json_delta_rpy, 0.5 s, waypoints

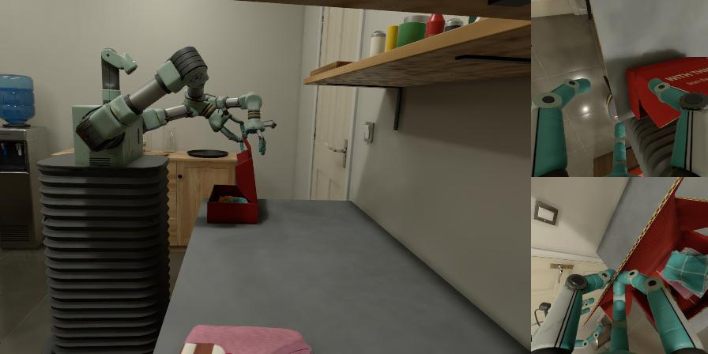R 514 5 303, 78 -3 -62, -62 3 -79, 1, tips 0 -14 146, 5 2 145, -5 2 146. L 589 240 225, 7 -28 -96, 33 -90 28, 92, tips 0 54 147, 47 -27 147, -47 -27 147. Base. Camera 470 -1425 443, 10 98 -20, 99 -9 4

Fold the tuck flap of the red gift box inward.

{"right": {"position": {"x": -11.0, "y": 0.7, "z": -19.2}, "rotation": {"roll": -0.3, "pitch": -6.2, "yaw": 0.1}, "grip": 0.13, "thumb": {"thumb_x": 0.0, "thumb_y": 20.9, "thumb_z": -12.2}, "index": {"index_x": -24.8, "index_y": -13.4, "index_z": -19.7}, "middle": {"middle_x": 24.9, "middle_y": -13.7, "middle_z": -19.9}}, "left": {"position": {"x": 0.6, "y": 0.0, "z": -0.4}, "thumb": {"thumb_x": 0.0, "thumb_y": 0.6, "thumb_z": -0.1}, "index": {"index_x": 0.3, "index_y": -0.3, "index_z": 0.0}, "middle": {"middle_x": -0.4, "middle_y": -0.1, "middle_z": 0.0}}, "base": {"forward": 0.0, "left": 0.2, "turn_left": 0.0}}
